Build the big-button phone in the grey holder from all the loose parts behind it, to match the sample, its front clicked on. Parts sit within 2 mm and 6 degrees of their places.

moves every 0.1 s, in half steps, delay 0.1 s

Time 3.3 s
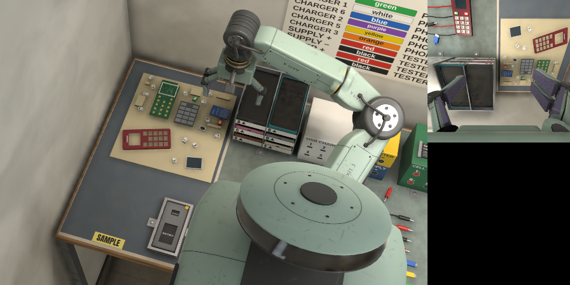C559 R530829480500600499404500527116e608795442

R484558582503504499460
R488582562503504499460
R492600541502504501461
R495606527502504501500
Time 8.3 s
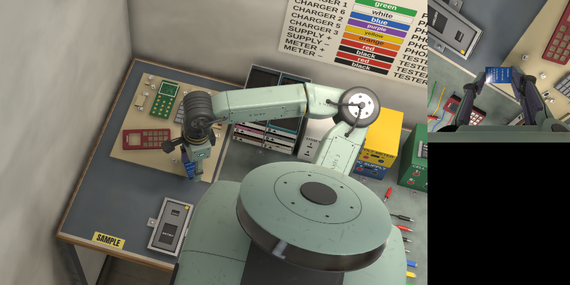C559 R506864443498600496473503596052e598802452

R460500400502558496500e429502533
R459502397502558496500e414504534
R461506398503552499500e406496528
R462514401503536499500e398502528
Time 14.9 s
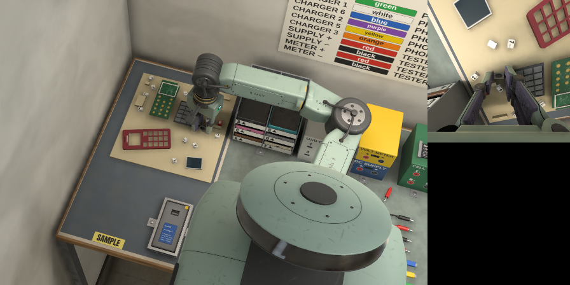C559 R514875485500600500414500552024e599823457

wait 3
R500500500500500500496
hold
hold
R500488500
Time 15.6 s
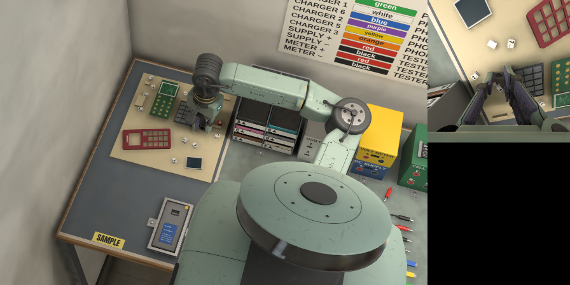C559 R514875485500600500414500552020e599823457

R498474495
R493456474500498500500
R486448450500496500500
R477458423500492500500
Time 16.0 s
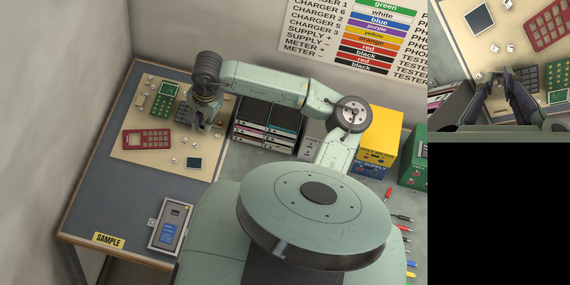C559 R513869481500600500414500551020e599820457

R470474401498488499500
R470490394498484499500
R468496393498484499500
R467500390498484499500
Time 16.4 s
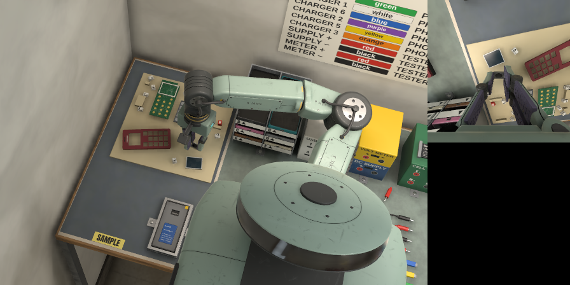C559 R507863461500600501410500543020e597815457

R467500390497484501500
R467502390497484501500
R468506389497486501500
R466514392498488499500
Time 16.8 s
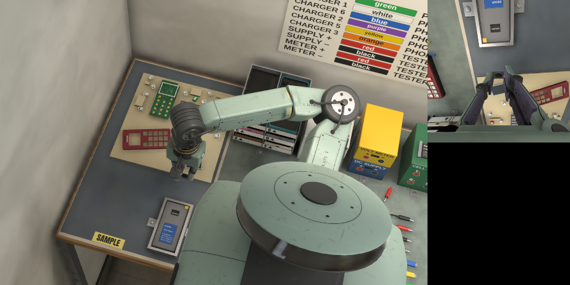C559 R501864438500600501405500533020e590812459

R470522401498492499500
R478534430497494501500
R490538463
R496530487
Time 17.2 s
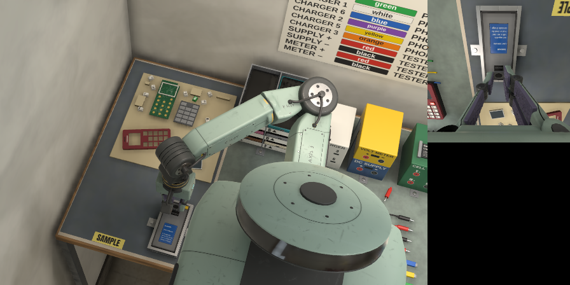C559 R496869420501600500404500527020e576809462

R498518495
hold
hold
hold
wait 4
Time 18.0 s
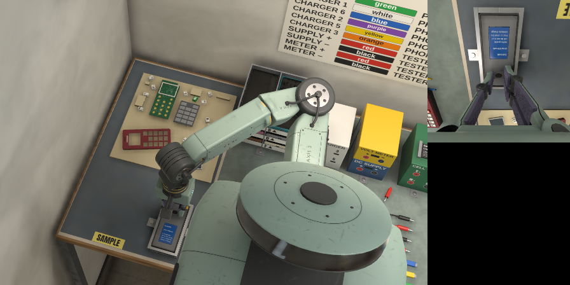C559 R496872419500600500404500527020e575811463

R501500503502502501500
hold
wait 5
R500502500
R500504500
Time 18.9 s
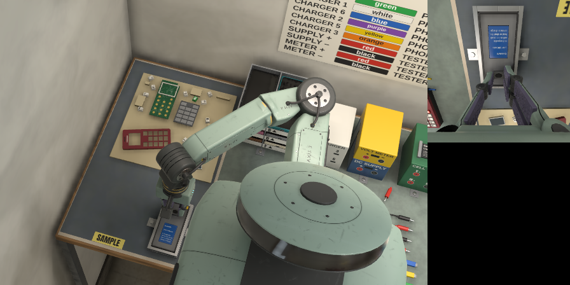C559 R496872420500600500404500528020e575811463

hold
R500502500500500500510
R500500500500500500504
hold
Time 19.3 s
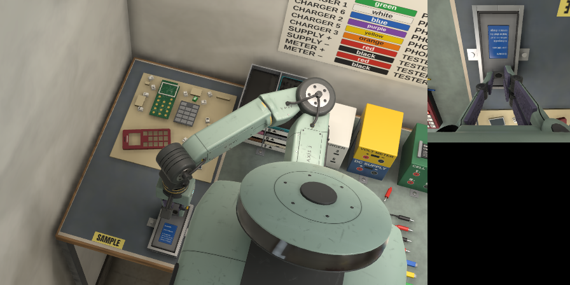C559 R496873420500600500404500528021e575811463

hold
hold
hold
R500490500
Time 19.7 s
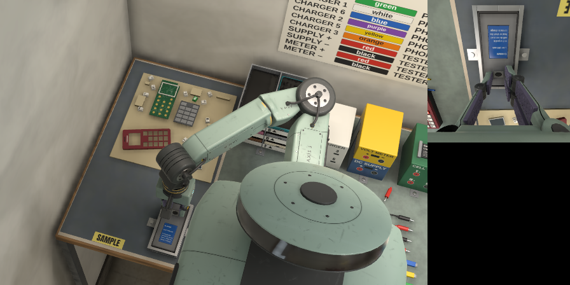C559 R496873420500600500404500528024e575811463

R500478504500500500537e503498499
R497464528e511498497
R495458554
R493468578
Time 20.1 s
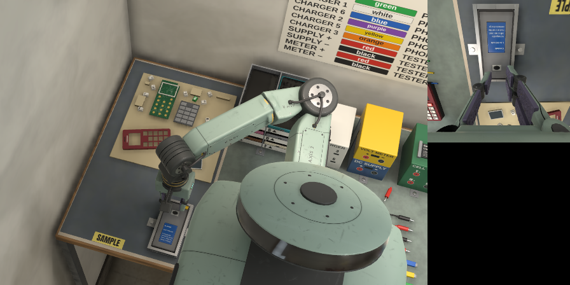C559 R495867423500600500404499528032e576810463

R493480596
R491492604
R491498608
R490500605
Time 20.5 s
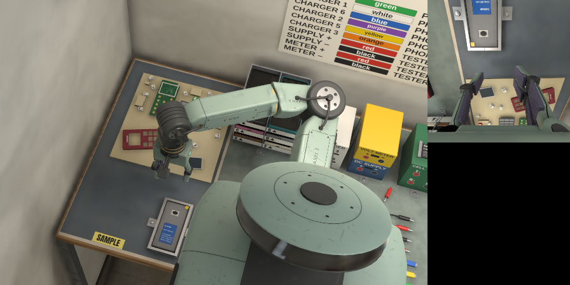C559 R493863444500600500404500528061e581812462

R490500605503498499500
R491502608
R489502607
R491502608
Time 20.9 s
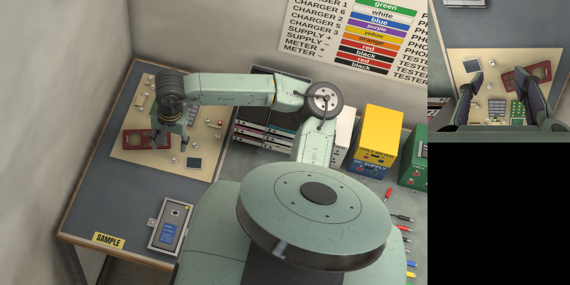C559 R491864466500600500404500527061e581814463

R491500608502498501500
R489502607
R489502607
R489508603
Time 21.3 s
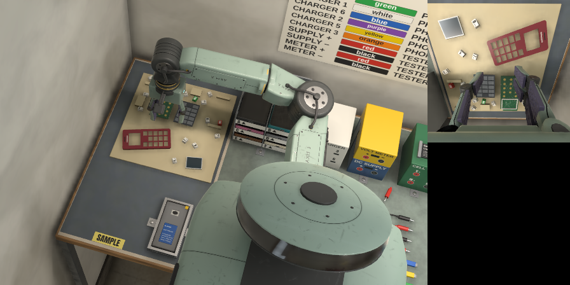C559 R489864488500600499404500526061e576816464

R490514596
R491520574
R493524548
R495520522
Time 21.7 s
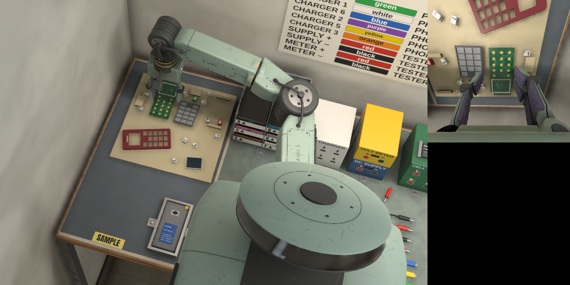C559 R487867506500600499404500526061e567818466

R498512508
R499506502
hold
hold
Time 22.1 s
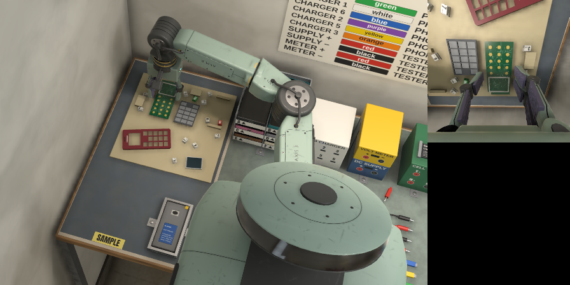C559 R487869508500600500404500526061e566819466

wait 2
R498510499
R499522497
R499526497
R500520500
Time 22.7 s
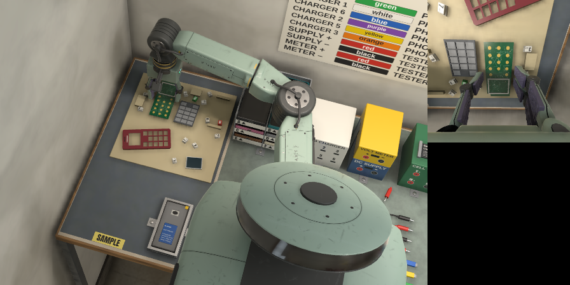C559 R486871508500600500403500526061e566820466

R500512500
hold
hold
R500500500500500500491
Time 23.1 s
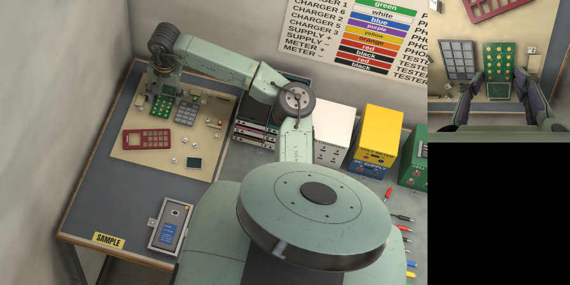C559 R486874508500600500404500526061e567822466

hold
hold
hold
hold
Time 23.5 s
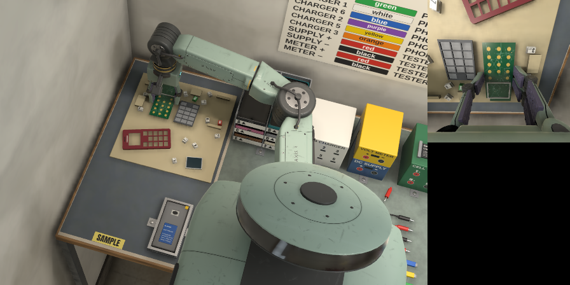C559 R486874508500600500404500526055e567822466

hold
R500500500500500500496
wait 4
R500488500
R500476496
R501460476
R503452452
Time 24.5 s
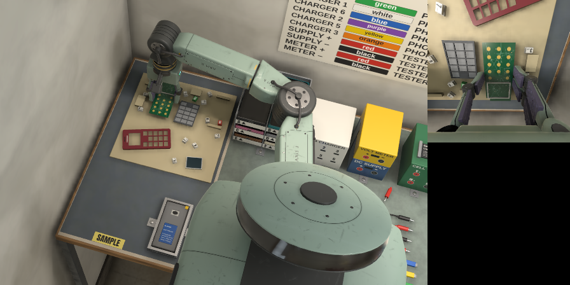C559 R486871507500600500404500526055e567820466

R504460423
R505474403
R505488395e533494493
R505494392e528500494
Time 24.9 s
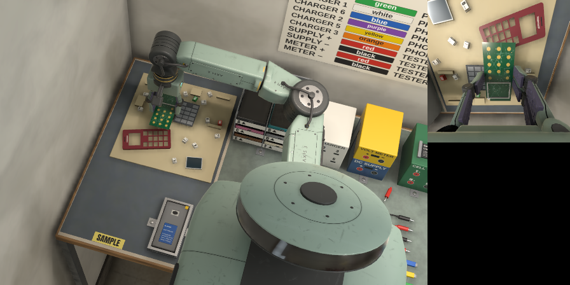C559 R488864490500600502404499526055e573816465

R506500390
R505500387
R506500390496502498500
R506500390
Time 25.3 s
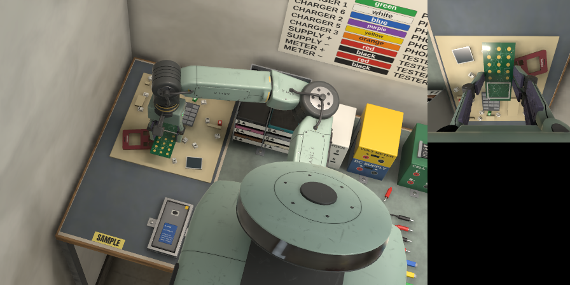C559 R489863467500600501404499526055e579815463

R505502392
R505502387
R504500389
R506500390
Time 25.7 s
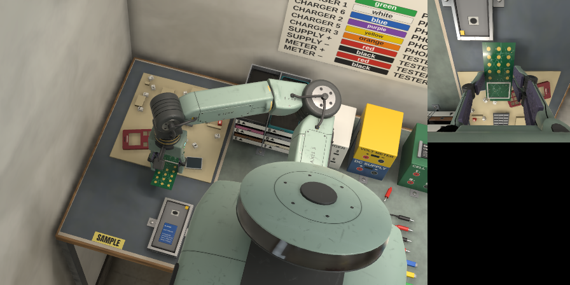C559 R491863444500600501404500527055e579812463

R505502392
R505506392
R505516396
R504526405
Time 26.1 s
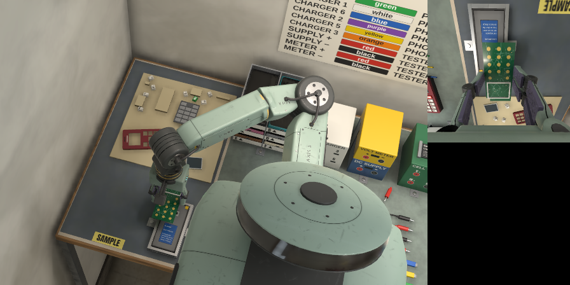C559 R493864422500600501404500527055e574808463

R502534436
R501536467
R499528488
R499514497
